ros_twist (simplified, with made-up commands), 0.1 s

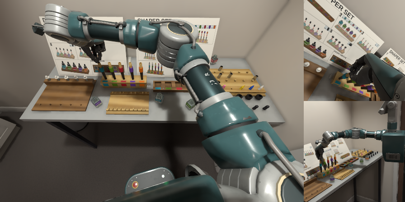R 640 111 179, 2 -1 -100, 94 -35 2, 3, tips 15 38 124, 24 56 126, 6 56 125, -10 42 58, -22 41 52. Base. Camera 123 -19 533, 53 -14 -83, -25 -97 0

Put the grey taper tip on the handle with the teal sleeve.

twist: {linear: {x: 0.004, y: 0.002, z: -0.009}, angular: {x: 0.00, y: 0.00, z: 0.00}}
gripper: {position: 0.000}
thumb: {thumb_x: 0.000, thumb_y: 0.000, thumb_z: 0.000}
index: {index_x: 0.000, index_y: 0.000, index_z: 0.000}
middle: {middle_x: 0.000, middle_y: 0.000, middle_z: 0.000}
ring: {ring_x: 0.000, ring_y: 0.000, ring_z: 0.000}
little: {little_x: 0.000, little_y: 0.000, little_z: 0.000}
cmd_vel: {linear: {x: 0.000, y: 0.000}, angular: {z: 0.00}}
